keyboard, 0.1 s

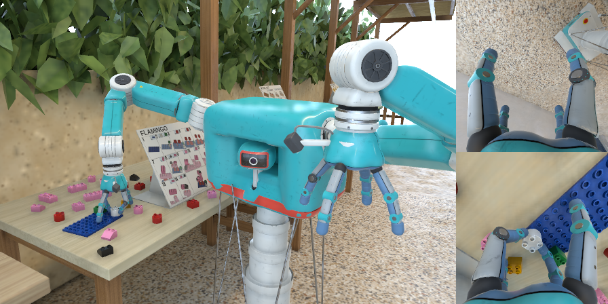R -360 456 1039, 0 100 0, -92 0 38, 25, tips 0 -17 122, 76 0 122, 0 21 122, -76 0 121. L 183 208 480, 0 100 0, -72 0 70, 126, tips 0 73 123, 73 0 123, 0 -73 123, -73 0 123. Base. Camera 482, 0 24 97, 100 -1 0

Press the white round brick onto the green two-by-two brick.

R> f2 x15
